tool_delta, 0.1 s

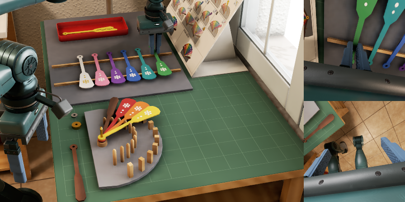R -228 611 685, 0 100 0, -15 0 -99, 110. L 13 773 1389, -1 100 2, -97 0 -24, 9. Base. Camera 808, 0 58 82, 100 0 0

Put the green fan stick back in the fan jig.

R500500500 L507504473500500496491 B500500500
